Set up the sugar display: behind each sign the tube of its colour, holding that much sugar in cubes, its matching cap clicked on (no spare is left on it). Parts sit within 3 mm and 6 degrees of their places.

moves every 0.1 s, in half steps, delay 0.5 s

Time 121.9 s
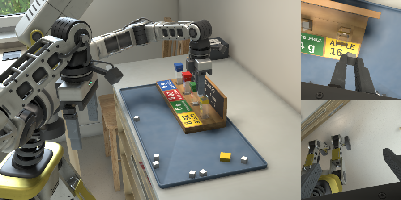C526 R458613443500600500485500401110e412592399 L531656576500600500523500403015e482617627

L498504499
L499508497
L499514497
L499520497
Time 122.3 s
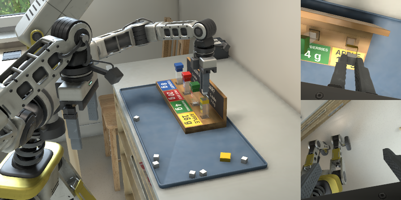C526 R458613443500600500485500401110e412592399 L536658583500600500524500403015e481617628

L500522500
L499520502500500500510
L500512500
hold
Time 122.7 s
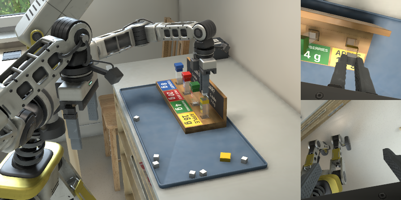C526 R458613443500600500485500401110e412592399 L536659583500600500524500403015e481618628

hold
hold
hold
hold
